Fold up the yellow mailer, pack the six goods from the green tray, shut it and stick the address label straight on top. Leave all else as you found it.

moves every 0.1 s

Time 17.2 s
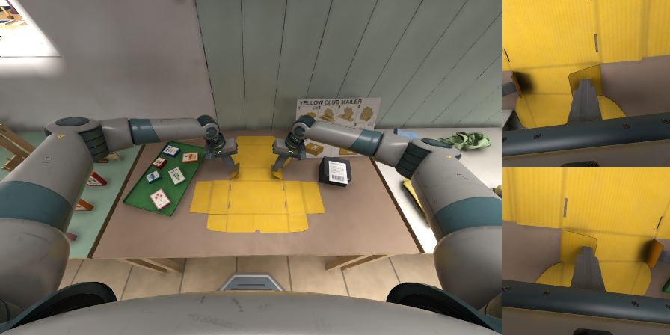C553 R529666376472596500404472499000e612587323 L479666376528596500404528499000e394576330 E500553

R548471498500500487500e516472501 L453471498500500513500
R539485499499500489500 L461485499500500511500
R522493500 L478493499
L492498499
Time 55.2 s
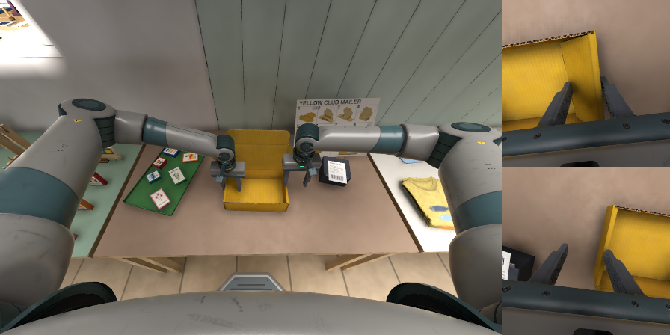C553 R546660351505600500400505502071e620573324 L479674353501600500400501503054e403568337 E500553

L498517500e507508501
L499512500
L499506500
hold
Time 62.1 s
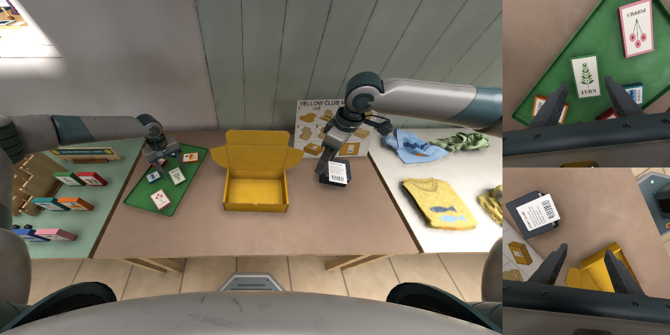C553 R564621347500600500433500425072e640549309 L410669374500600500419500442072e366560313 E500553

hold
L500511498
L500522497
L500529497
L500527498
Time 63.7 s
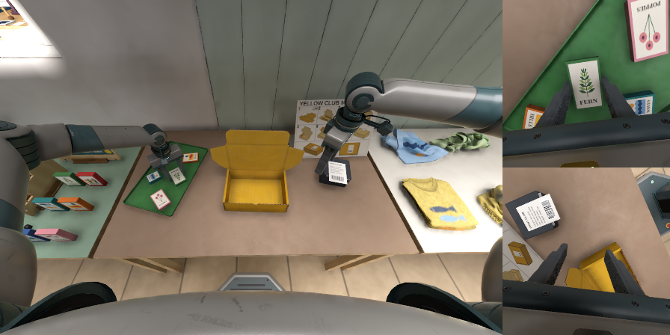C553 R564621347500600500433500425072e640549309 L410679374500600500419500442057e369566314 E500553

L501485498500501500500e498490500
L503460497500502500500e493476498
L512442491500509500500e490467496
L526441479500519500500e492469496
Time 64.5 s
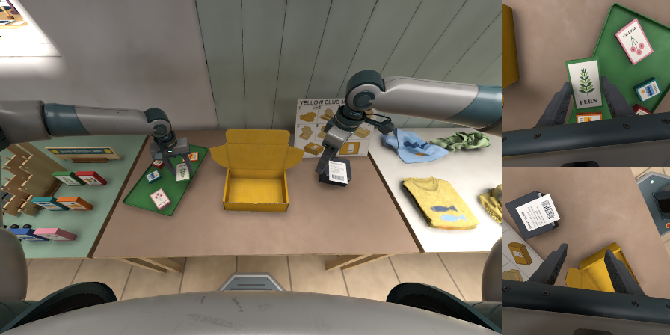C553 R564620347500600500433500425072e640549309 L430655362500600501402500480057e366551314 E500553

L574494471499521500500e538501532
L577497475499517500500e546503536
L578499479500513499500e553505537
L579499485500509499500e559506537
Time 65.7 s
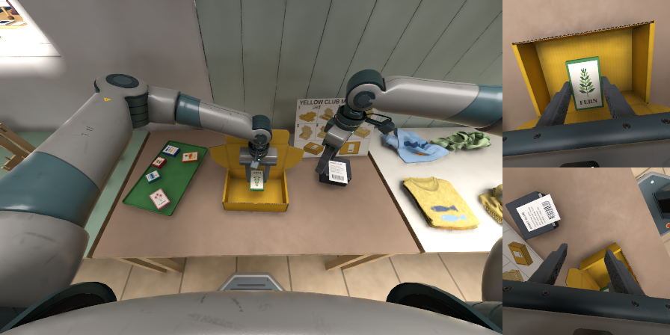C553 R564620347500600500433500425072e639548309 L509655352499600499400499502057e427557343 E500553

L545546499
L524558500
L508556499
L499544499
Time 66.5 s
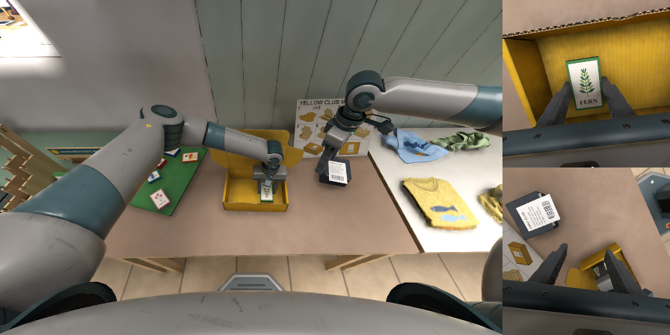C553 R564620347500600500433500425072e639548309 L518679353500600500400500503057e442575341 E500553

L499501499
R499499499
L499501499500500500511
hold
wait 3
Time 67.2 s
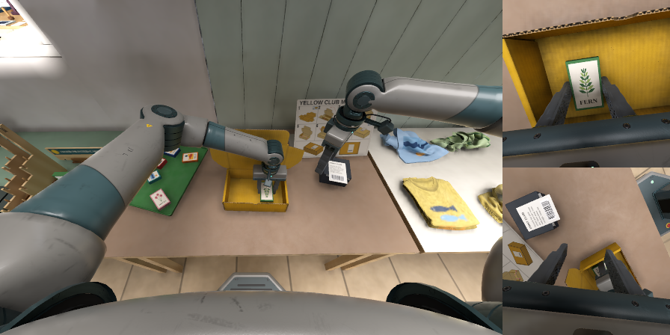C553 R564620347500600500433500425072e640549309 L518679353500600500400500503066e442575341 E500553

hold
L499495499
L498471499e497478505
L496444499
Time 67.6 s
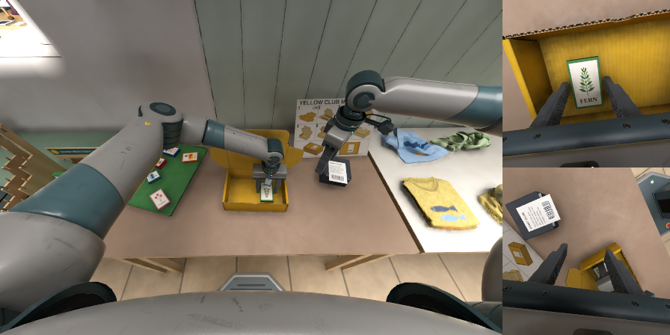C553 R564620347500600500433500425072e639548309 L518674352500600500400500503068e441574341 E500553

L484428499
L468430497
L445450497e443465499
L427472497e431475493
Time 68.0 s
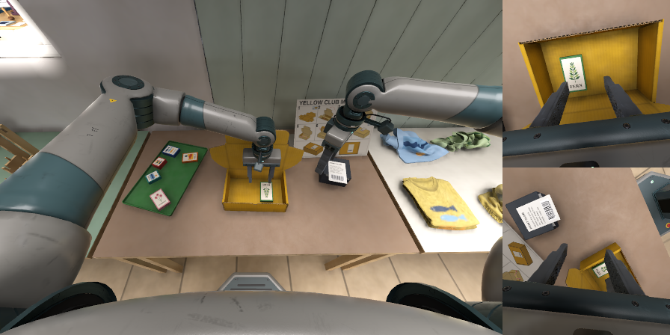C553 R563621347500600500433500425072e639549309 L506654352500600501400500503068e429558343 E500553

L416489496e422485486
L412497495e420491480
L412498495e422492475
L412500494500499500500e425492470
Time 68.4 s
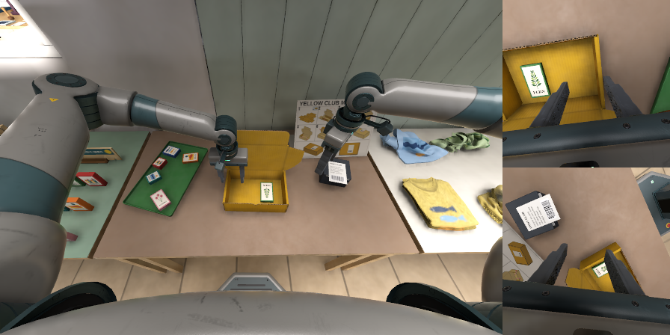C553 R564621347500600500433500425072e640549309 L478653351500600500400500503068e403554337 E500553

L412502494500495501500
L412504493500489500500
L413508491499481501500
L413512489499475500500e436503451
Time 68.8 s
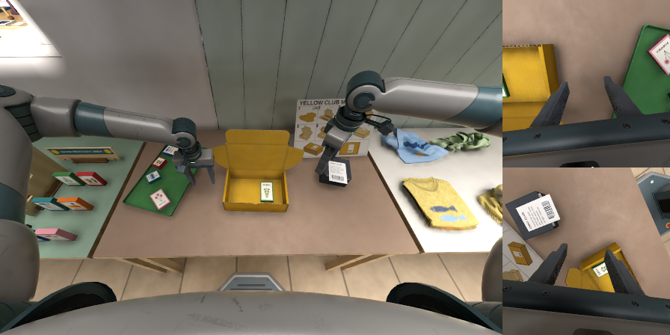C553 R564621347500600500433500425072e640549309 L448654349500600500401500488068e377553324 E500553

L414514489500471501500
L414515488500468501500
L415515488500467501500
L417517488500468500500e457507445
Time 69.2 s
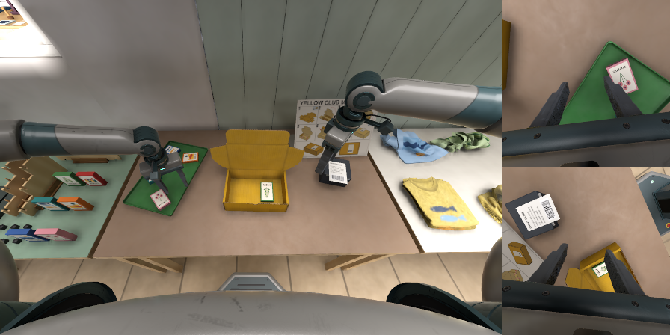C553 R564621347500600500433500425072e640549309 L419660346500600500412500453068e358554305 E500553

L427523489500472500500e468507455
L441528491500477500500e480508469
L463522494500486501500e490508483
hold
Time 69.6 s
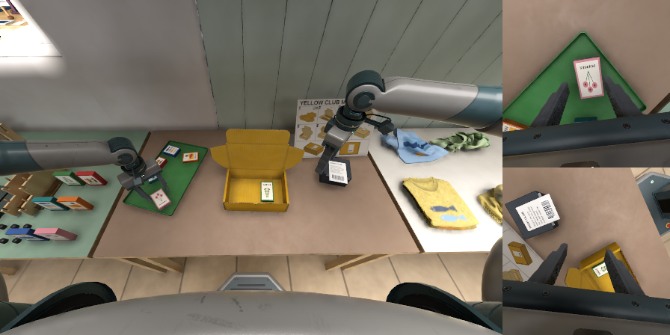C553 R564620347500600500433500425072e641549309 L401668343500600500426500433068e349557292 E500553

hold
hold
hold
hold
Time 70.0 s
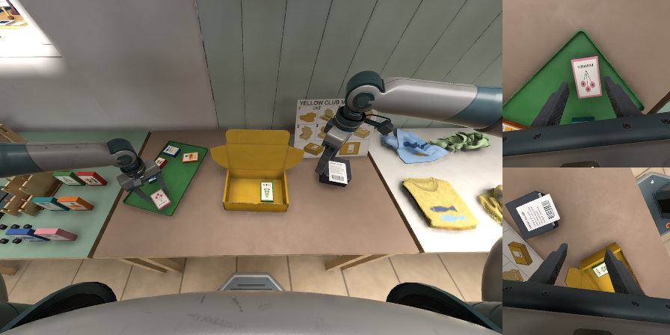C553 R564621347500600500433500425072e640549309 L400668343500600500426500432068e348557291 E500553

L501510498
L501521498
L501528497
L500526498
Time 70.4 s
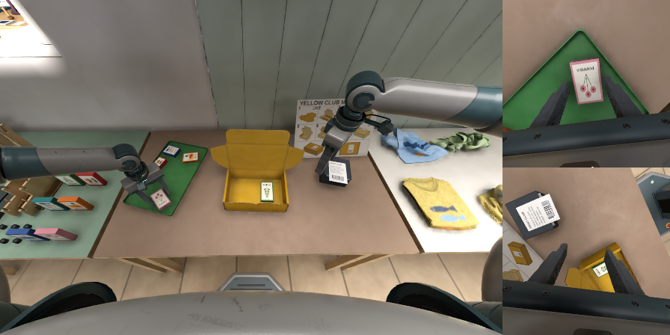C553 R564621347500600500433500425072e640549309 L400675343500600500426500432068e350560292 E500553

L500518499
hold
hold
hold
hold
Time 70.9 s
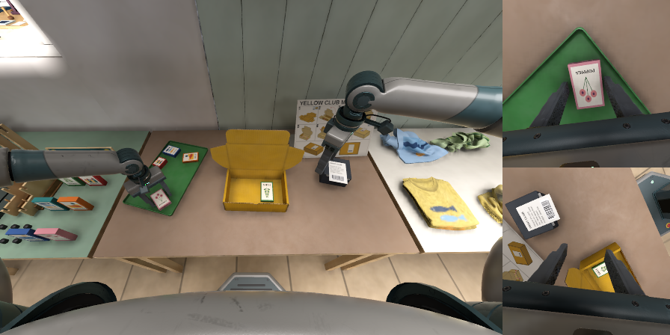C553 R564621347500600500433500425072e640549309 L400679343500600500426500432068e351562293 E500553

L500499498500500500460
L499499498500500500460
L499499498500500500460
L500494499500500500490
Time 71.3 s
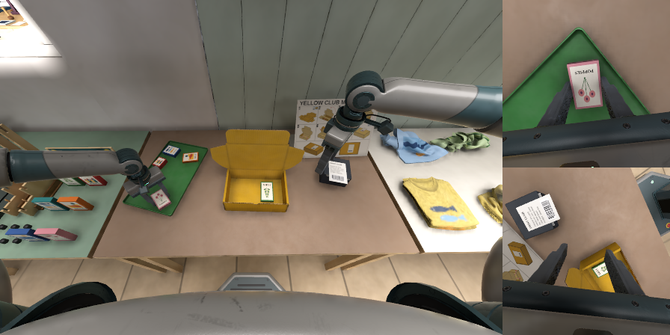C553 R564621347500600500433500425072e640549309 L400679342500600500426500432053e350562293 E500553

L503472499500501500490e497486498
L510449501500504500490e495477496
L530444504500511500500e503476509
L551454507500519500500e518483529
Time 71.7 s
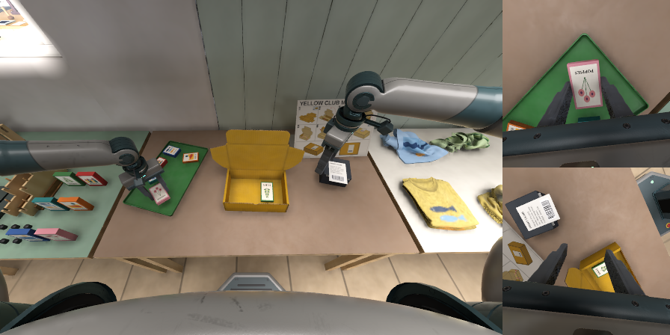C553 R564621347500600500433500425072e640549310 L406664343500600500422500438053e349557292 E500553

L569470511500526500500e533490548
L578481513500529500500e544495557
L581487513499531500500e550496559
L582488512500531500500e555498557
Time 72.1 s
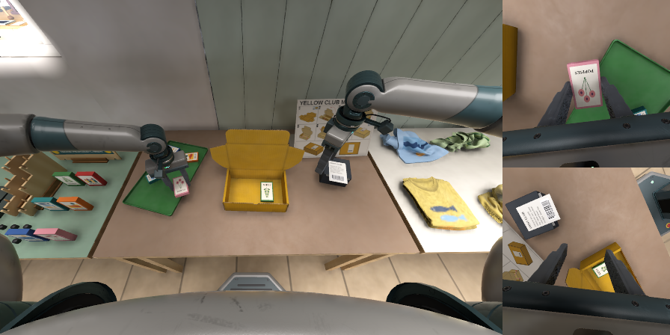C553 R564621347500600500433500425072e640549309 L427658347500600500407500463053e361553309 E500553

L581488511500530500500e559498554
L581489511500527499500e563500550
L582492509500522499500e565501546
L582495507500515499500e569504542
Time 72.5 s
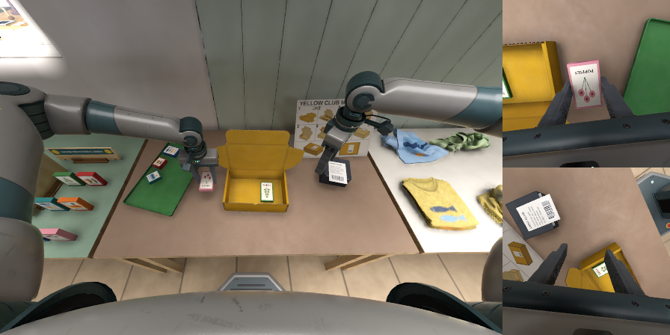C553 R564621347500600500433500425072e640549309 L458655352499600500400499498053e382553326 E500553

L583497504501509500500e570507537
L581500503e571508532
L573516501e568519525
L561535500e559530517
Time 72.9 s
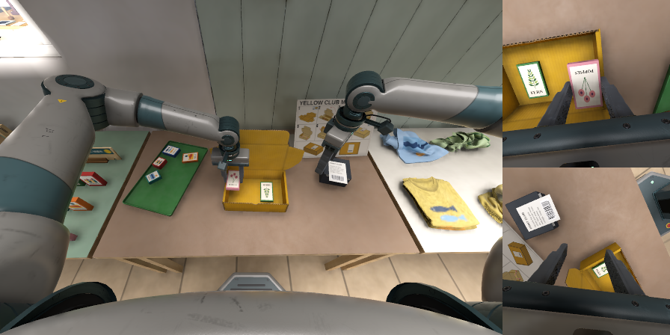C553 R564621347500600500433500425072e640549309 L485657353499600500400499503053e405555338 E500553

L539552499e543540508
L518560499e527543501
L504552499e513537497
L498539499e506527496
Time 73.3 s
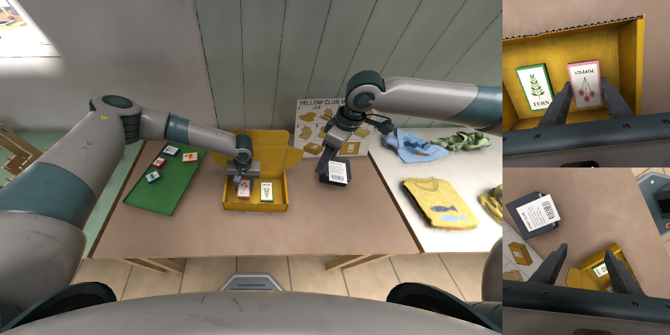C553 R564620347500600500433500425072e640548309 L492675353499600500400499503053e417568340 E500553

L498521500
hold
hold
hold
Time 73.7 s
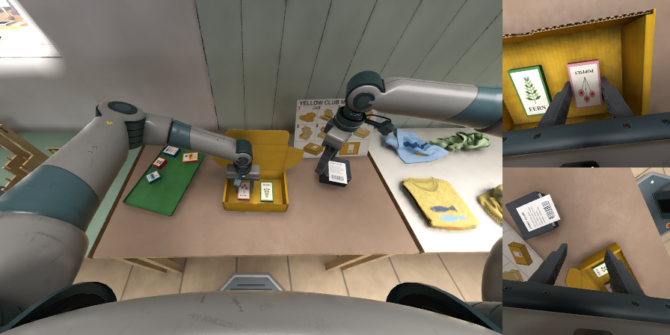C553 R564621347500600500433500425072e640549309 L492679353500600500400500503053e418572340 E500553

hold
hold
L498501499500500500511
hold
hold
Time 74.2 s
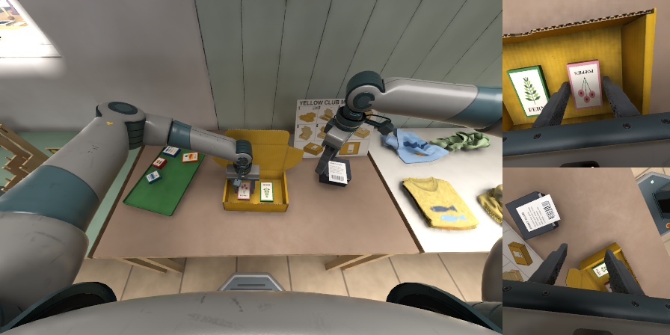C553 R564621347500600500433500425072e640549309 L492679353500600500400500503064e418572339 E500553

hold
L499484499
L499456499
L492434499e482457503
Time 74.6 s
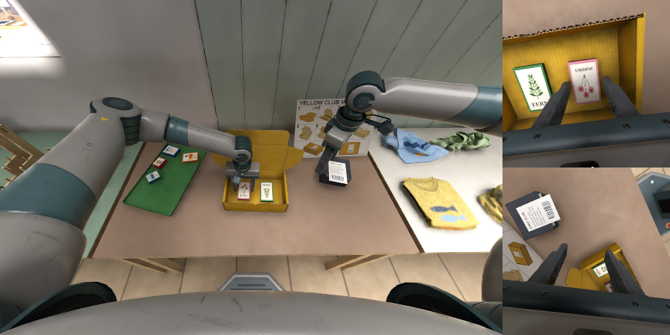C553 R564621347500600500433500425072e640549309 L492672353500600500400500503064e417569339 E500553

L479426497e470450499
L458440495e454457491
L437462493e439472481
L422482494499502500500e431483473
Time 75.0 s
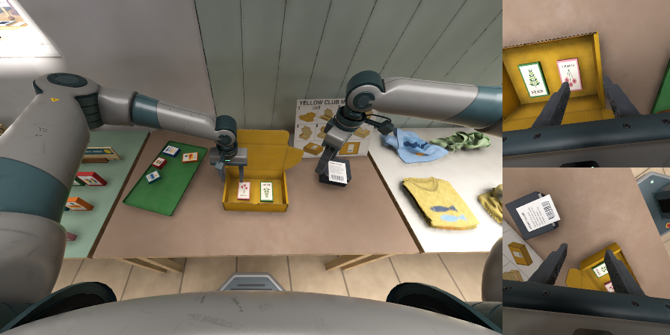C553 R564621347500600500433500425072e639549309 L477653352500600501400500503064e403554337 E500553

L415494497499507500500e430490467
L416499504499515500500e436492465
L421502512499525500500e445493466
L428504521500533501500e459494472
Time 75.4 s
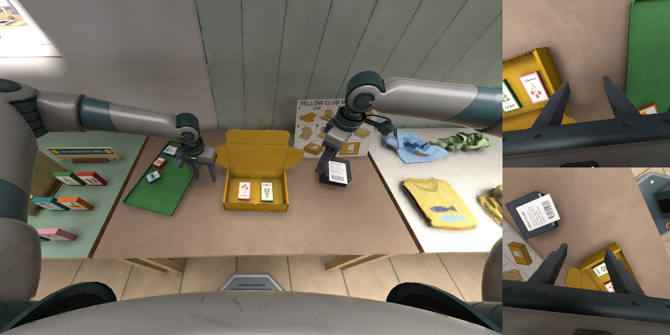C553 R564621347500600500433500425072e640549309 L453653354500600500402500518064e380551326 E500553

L437505528500538501500
L447506536500539501500
L457508545500540501500
L466510554500540500500
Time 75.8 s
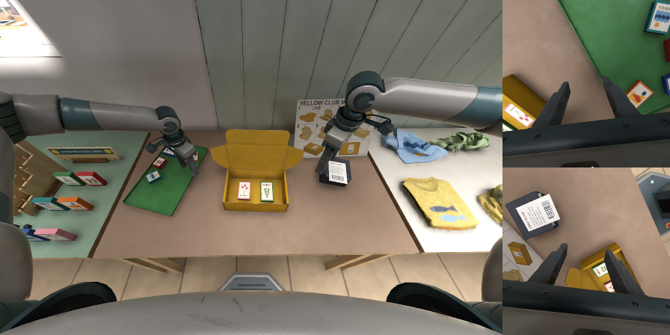C553 R564621347500600500433500425072e640549309 L432656367500600499423500563064e372550320 E500553

L473512562501540500500
L478513567501540500500e529517521
L480514568501540501500e538519526
L482518564501538501500e541523524
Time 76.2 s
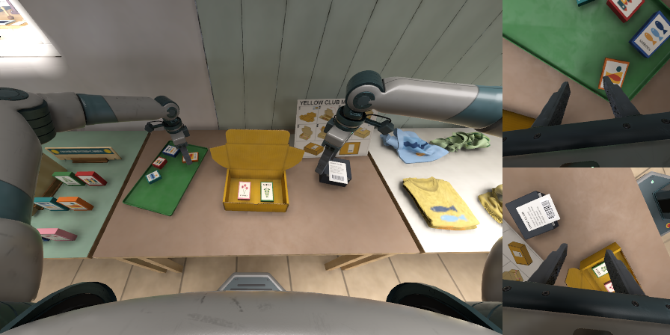C553 R564620347500600500433500425072e640548309 L424660390500600499460501591064e380555325 E500553

L485525556502533501500
L489525540502524500500
L494518522
hold
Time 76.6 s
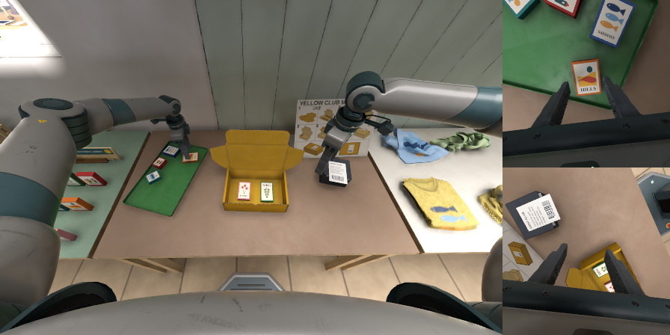C553 R564621347500600500433500425072e640549309 L420668402500600499484501599064e391564330 E500553

hold
L500499499501501501500
L500499499
hold
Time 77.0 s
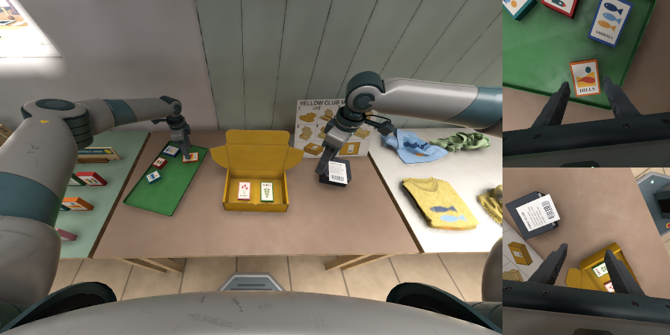C553 R564621347500600500433500425072e640549309 L420668403500600500486500599064e391565331 E500553

L500501499500500500506
L499511499
L499521499500501500500
L499527499
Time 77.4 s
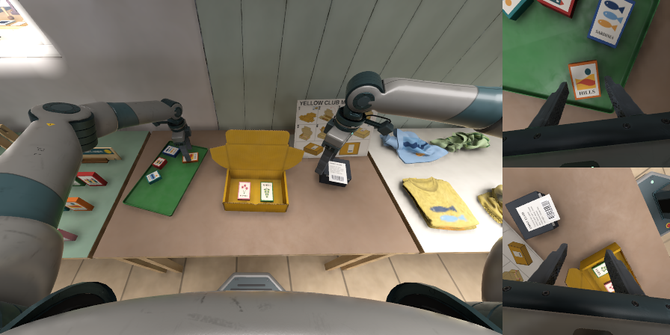C553 R564621347500600500433500425072e640549309 L420672403500600500486500599070e392567331 E500553

L500526499
L500517499
hold
hold
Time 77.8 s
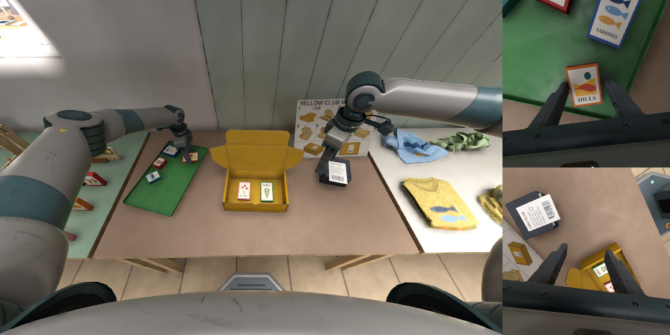C553 R564621347500600500433500425072e640549309 L420679403500600500486500599070e395572331 E500553

hold
hold
hold
L500499499500500500460
L500499499500500500460
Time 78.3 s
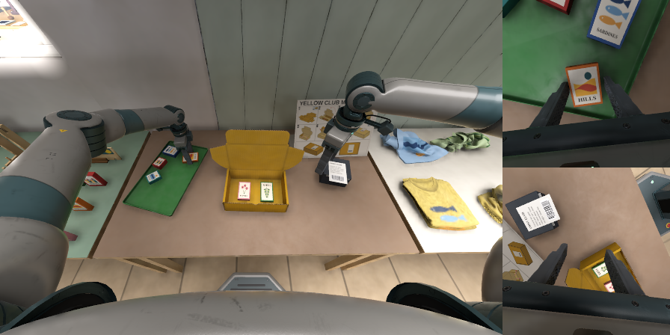C553 R564621347500600500433500425072e640549309 L420679403500600500486500599068e395572331 E500553

L500499498500500500460
L500499498500500500490
L500499498500500500490
L499499499500500500490
L500485497500499500500e497489500
L501458494500497500500e486471499
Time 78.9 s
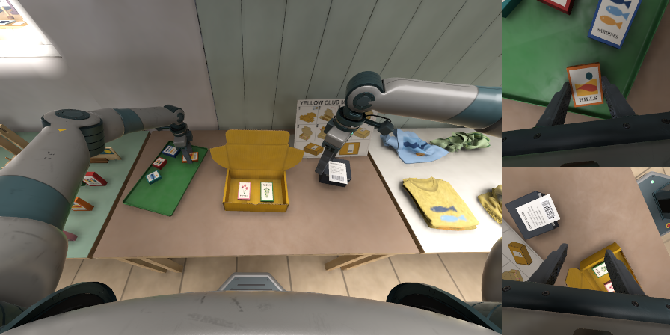C553 R564621347500600500433500425072e640549309 L420677403500600500486500599057e395571331 E500553

L505442483501489500500e473458494
L509445464500477500500e466459488
L514461448500467499500e465465483
L516476440499462499500
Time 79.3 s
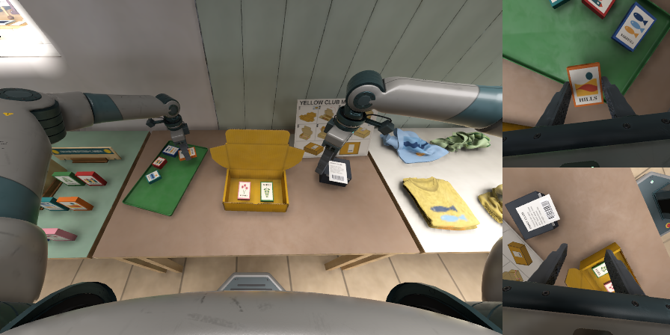C553 R564621347500600500433500425072e640549309 L424660392499600502460498592057e383557327 E500553

L518484438499460499500
L518488437499459499500
L521489438499459499500e482489487
L526489441499459499500e488491491
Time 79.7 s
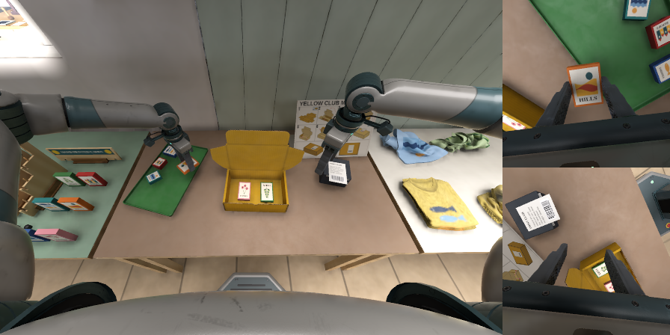C553 R564621347500600500433500425072e640549309 L430656371500600502423499564057e374551320 E500553

L537491446499459499500e501495501
L551494453499459500500e515499512
L565497462499462500500e532505524
L575498470499466500500e546507532
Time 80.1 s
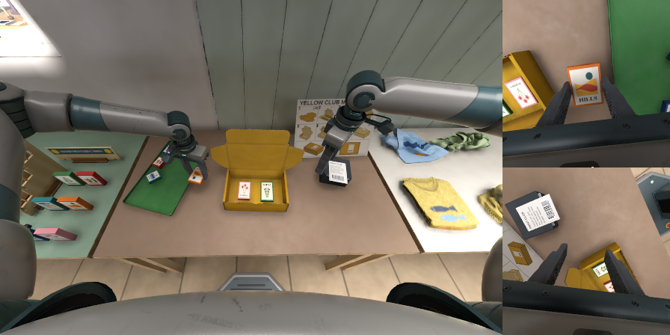C553 R564620347500600500433500425072e640549309 L445654358499600501404499527057e377549323 E500553

L581499479499474499500e556510535
L584499486500484499500e563510535
L585499493500492499500e569511533
L585499496e575511530
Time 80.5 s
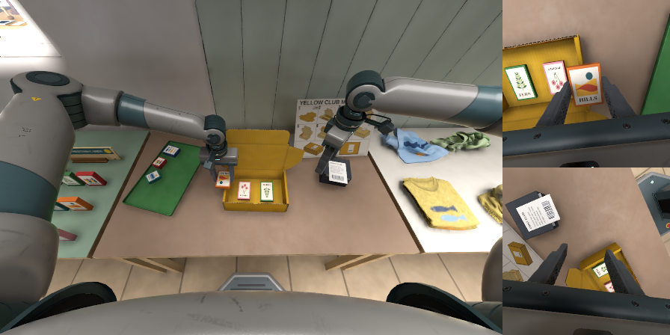C553 R564620347500600500433500425072e640549309 L472654353499600500400499504057e397552335 E500553

L585499498e576511525
L585499498e577510520
L583505499e579512515
L578515498
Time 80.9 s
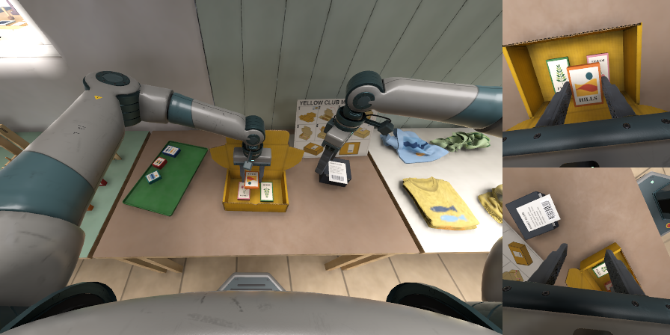C553 R564621347500600500433500425072e640548309 L504655352499600499400499503057e423555343 E500553

L563531499
L539548499
L517554499
L504547499e512533494
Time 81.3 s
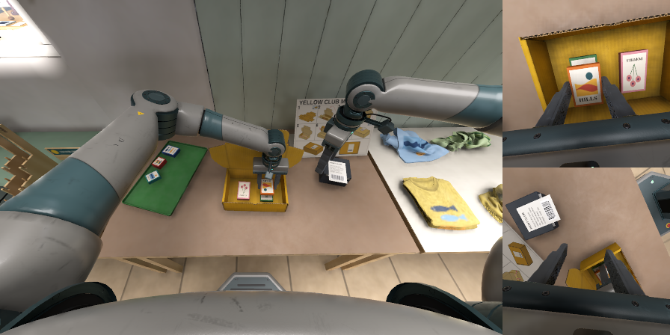C553 R563620347500600500433500425072e639548309 L518670352499600499400499503057e440567343 E500553

L499531500e507519496
Le505509498
hold
hold
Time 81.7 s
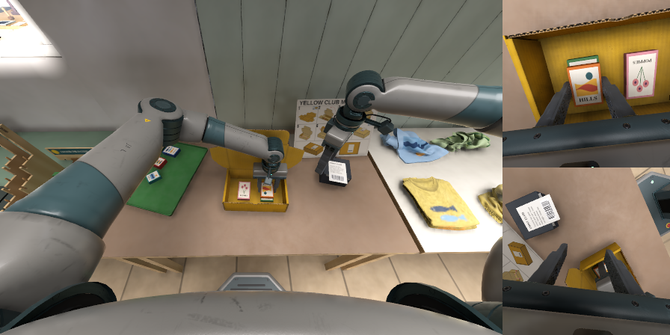C553 R564620347500600500433500425072e640549309 L518676353500600500400500503057e442571342 E500553

hold
hold
L498502499500500500511
hold
hold
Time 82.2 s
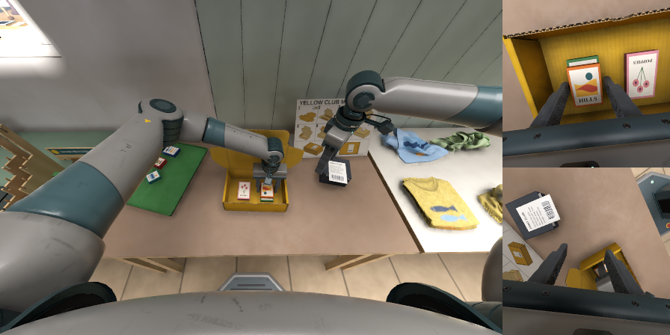C553 R564620347500600500433500425072e640549309 L518676353500600500400500503068e442572342 E500553

hold
L499494498
L499470499
L496445499
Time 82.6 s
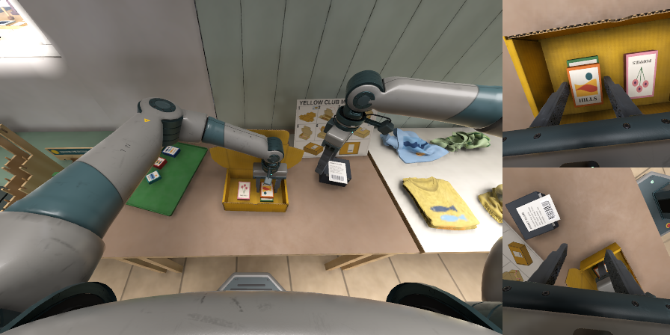C553 R564620347500600500433500425072e639548309 L518676352500600500400500503068e441570342 E500553

L480433499e472455506
L461439497e457457503
L439459497e441466498
L425478496
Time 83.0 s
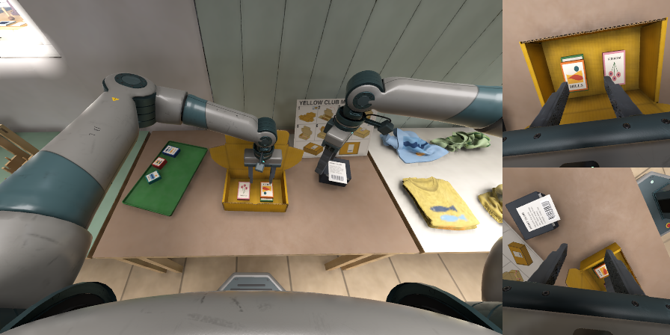C553 R563621347500600500433500425072e639549309 L510656352500600501400500503068e428556343 E500553

L416492496
L413498495
L413499495e425491475
L414500496501499501500
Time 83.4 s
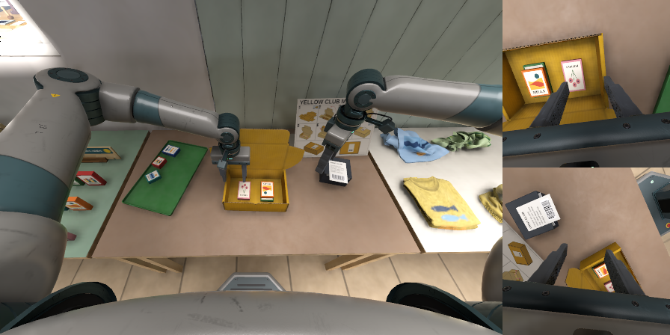C553 R564620347500600500433500425072e640548309 L480651351500600500400500503068e402552337 E500553

L415499500504495501500
L414501504507491502500
L413500510512485503500e438496458
Re498500503 L413501514516480505500e442498457
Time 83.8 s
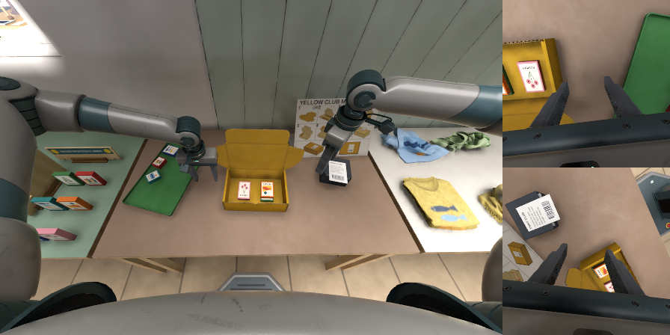C553 R564620347500600500433500425072e640548309 L451652353499600508400499494068e378550324 E500553

Re498500503 L413500517519477505500e447501455
L414501520520475505500e453506455
L418501528520473505500e465509463
L424503538517470505500e479508477
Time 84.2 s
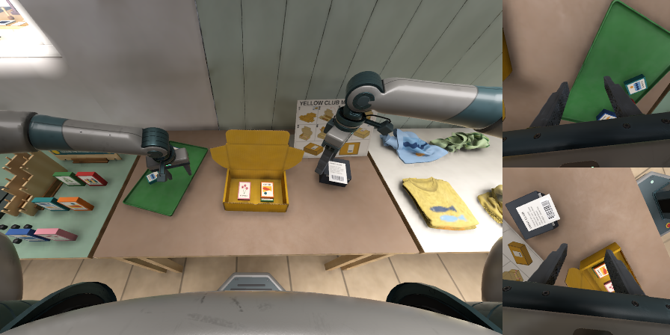C553 R564621347500600500433500425072e640549309 L422654360488595527406498466068e361552309 E500553

L438506553512468505500
L454509565507468503500
L468510575503468502500
L475512576502468501500e547515544
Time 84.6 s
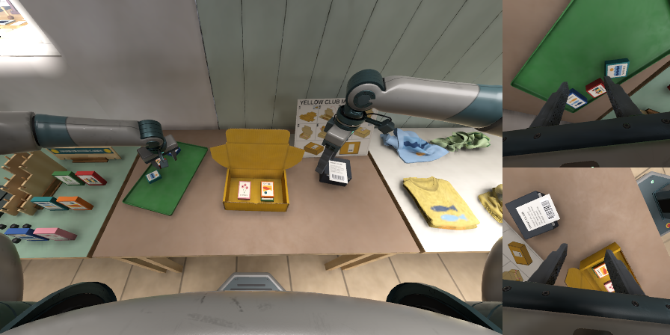C553 R564620347500600500433500425072e640548310 L405655377475592531422500437068e364554311 E500553

L479511572501470501500e552515544
L482509566501472501500e556517543
L485513558501475500500
L488519551501479500500
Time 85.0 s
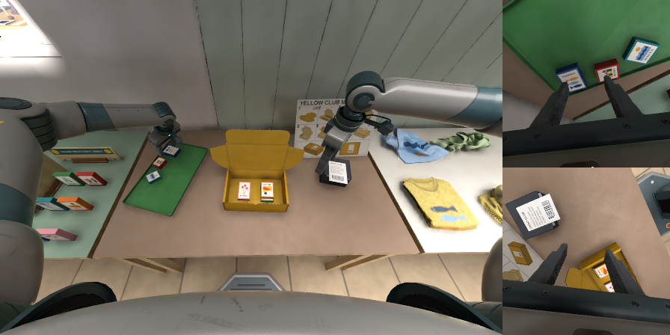C553 R564620347500600500433500425072e640549309 L396660403464591519452499412068e380560325 E500553

L491523540501483500500
L496517525
hold
hold
